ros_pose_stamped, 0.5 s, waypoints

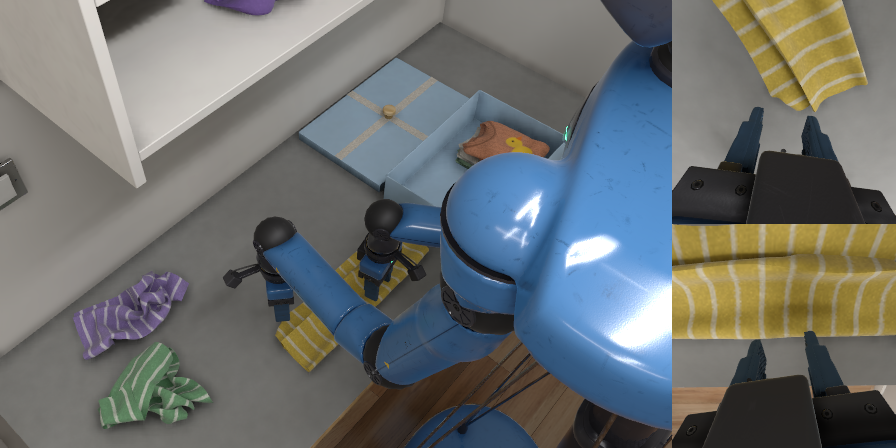R 396 -52 60, 0 -1 -100, 16 -99 1, 44. L 503 127 90, 0 0 -100, -73 68 0, 44. Base. Camera -55 649 1333, 39 -48 -79, -77 -64 1
right_pose: {position: {x: 0.3961, y: -0.0521, z: 0.0605}, orientation: {x: 0.997, y: 0.082, z: 0.001, w: 0.005}}
right_gripper: {position: 0.0440}
left_pose: {position: {x: 0.5027, y: 0.1268, z: 0.0905}, orientation: {x: 0.398, y: -0.917, z: 0.002, w: 0.002}}
left_gripper: {position: 0.0440}
base: {forward: 0.0000, left: 0.0000, turn_left: 0.000}

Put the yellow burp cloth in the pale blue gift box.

right_pose: {position: {x: 0.3902, y: -0.0368, z: 0.0295}, orientation: {x: 1.000, y: 0.005, z: 0.003, w: 0.000}}
left_pose: {position: {x: 0.5099, y: 0.1195, z: 0.0909}, orientation: {x: 0.289, y: -0.957, z: 0.001, w: 0.003}}
left_gripper: {position: 0.0447}
base: {forward: 0.0001, left: -0.0003, turn_left: 0.000}
